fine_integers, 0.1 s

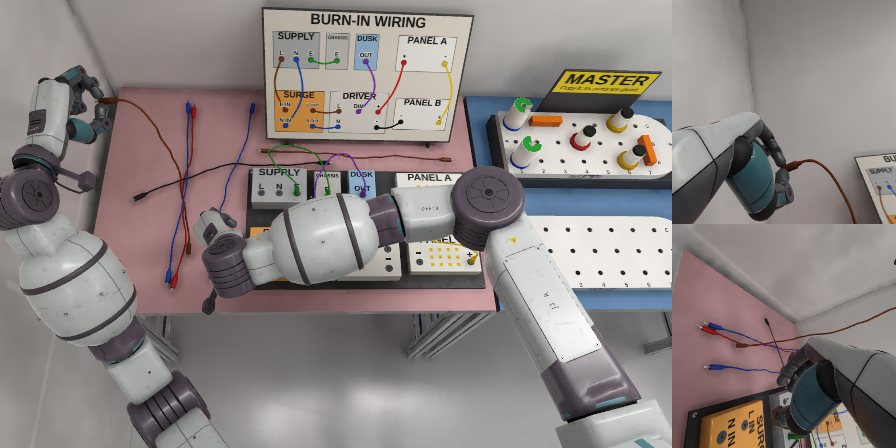R 679 215 157, 26 -42 -87, 85 52 0, 33, tips 21 31 153, 33 85 155, 9 85 154. L 875 389 432, 58 -48 -66, -78 -8 -63, 0, tips 24 -44 133, 27 -70 135, 9 -56 78. Base. Camera 216 198 1201, 38 -18 -91, -28 -96 7
67939,21488,15708,13041,23318,-3417,3294,2128,3144,15303,3350,8489,15473,891,8466,15417,87482,38924,43184,-18444,20527,-12421,0,2430,-4424,13322,2722,-6984,13493,876,-5563,7790,0,0,0

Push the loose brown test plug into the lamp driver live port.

67943,21477,15687,13041,23325,-3412,3300,2145,3167,15301,3347,8496,15470,887,8537,15416,87557,36287,43484,-18162,20937,-12504,0,2452,-4780,13202,2815,-6393,13113,876,-5560,7852,-4,-4,-1
